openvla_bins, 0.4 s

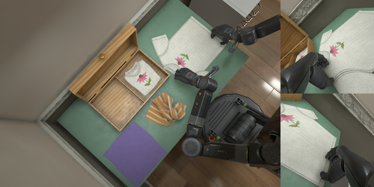R 446 -311 1385, -1 15 99, -75 -65 10, 46, tips 15 16 124, 21 77 125, 4 77 125, -12 78 122, -27 79 109. L 252 -92 1350, -1 15 99, 75 65 -9, 45, tips 15 -17 124, 21 -77 125, 4 -77 125, -12 -78 122, -28 -80 109. Base. Camera 2115, 0 -15 -99

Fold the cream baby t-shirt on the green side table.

128 128 128 129 126 128 58 128 131 128 128 124 128 128 123 128 128 123 128 128 122 128 129 128 128 131 125 128 82 128 125 128 128 133 128 128 133 128 128 133 128 128 133 128 128 128 128
